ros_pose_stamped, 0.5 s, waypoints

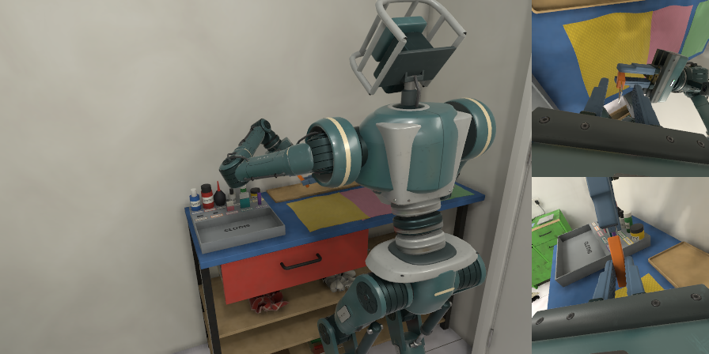R 467 101 123, 34 90 -27, 93 -36 0, 15. L 482 139 174, -20 -53 -82, -30 -77 57, 36. Base. Camera -745 644 685, 88 -28 -37, -33 -94 -6
right_pose: {position: {x: 0.4672, y: 0.1008, z: 0.1235}, orientation: {x: -0.657, y: -0.450, z: -0.497, w: 0.343}}
right_gripper: {position: 0.0152}
left_pose: {position: {x: 0.4825, y: 0.1385, z: 0.1737}, orientation: {x: 0.938, y: -0.177, z: -0.053, w: 0.293}}
left_gripper: {position: 0.0362}
base: {forward: 0.0000, left: 0.0000, turn_left: 0.000}

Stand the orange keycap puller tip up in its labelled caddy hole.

right_gripper: {position: 0.0118}
left_pose: {position: {x: 0.4760, y: 0.1209, z: 0.1468}, orientation: {x: 0.938, y: -0.175, z: -0.053, w: 0.294}}
left_gripper: {position: 0.0316}
base: {forward: 0.0001, left: 0.0000, turn_left: 0.000}
